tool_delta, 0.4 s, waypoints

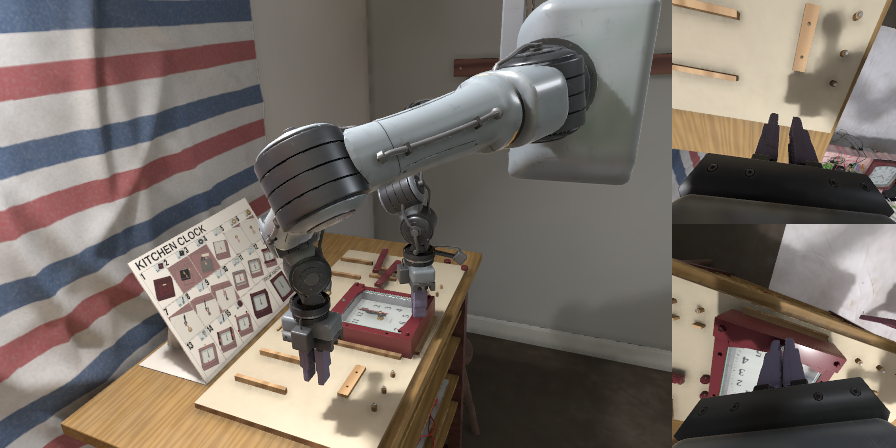R 150 617 987, 0 100 0, 8 0 -100, 7. L -70 582 738, 0 100 0, 90 0 -43, 18. Base. Camera 697, -2 37 93, 100 6 0

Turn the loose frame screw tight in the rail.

R500500500500501535510 L500500500
